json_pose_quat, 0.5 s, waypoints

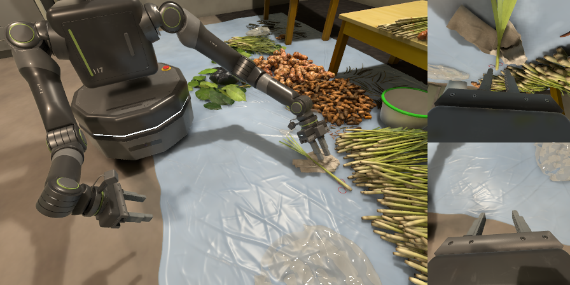R 612 -17 179, -10 62 -78, 99 16 0, 60. L 571 643 71, 69 15 -71, -21 98 0, 26. Camera 989 112 708, -71 18 -68, 33 94 -9
{"right": {"position": [0.612, -0.017, 0.179], "rotation": [0.253, -0.610, -0.719, -0.217], "gripper": 0.060}, "left": {"position": [0.571, 0.643, 0.071], "rotation": [0.379, -0.097, 0.920, 0.040], "gripper": 0.026}}

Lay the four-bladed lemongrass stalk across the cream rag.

{"right": {"position": [0.612, -0.017, 0.178], "rotation": [0.254, -0.612, -0.717, -0.215]}, "left": {"position": [0.542, 0.634, 0.146], "rotation": [0.380, -0.097, 0.919, 0.038], "gripper": 0.063}}
